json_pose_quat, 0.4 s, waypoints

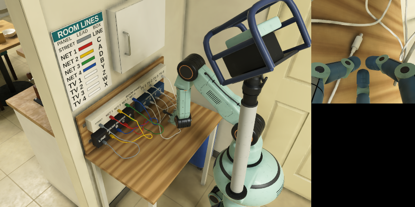R 456 -132 59, 57 -56 -61, -44 -83 36, 9, tips 0 -13 147, 11 6 146, -11 6 147. Base. Camera -186 913 1200, 46 -61 -64, -80 -60 -1
{"arm": {"position": [0.456, -0.132, 0.059], "rotation": [0.259, 0.885, -0.141, 0.361], "gripper": 0.009, "thumb": [0.000, -0.013, 0.147], "index": [0.011, 0.006, 0.146], "middle": [-0.011, 0.006, 0.147]}, "base": [0.000, 0.000, 0.000]}

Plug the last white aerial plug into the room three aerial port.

{"arm": {"position": [0.498, -0.158, 0.038], "rotation": [0.203, 0.895, -0.011, 0.397], "gripper": 0.025, "thumb": [0.000, -0.021, 0.147], "index": [0.018, 0.010, 0.146], "middle": [-0.018, 0.010, 0.147]}}
